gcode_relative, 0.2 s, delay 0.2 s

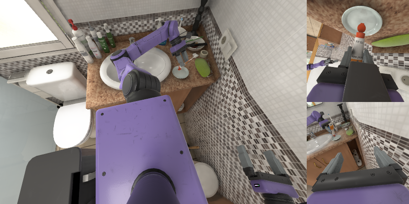R 438 -35 1014, 37 88 -28, 91 -40 -5, 94. L 383 514 955, 36 -63 -69, 87 50 -1, 37. Camera 65 60 1446, 10 42 -90, 97 -24 0

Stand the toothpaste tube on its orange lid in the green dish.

T2 G91 G1 X-1.4 Y-0.8 Z-10.8 A-2.9 B-2.4 C-0.7 S32.0
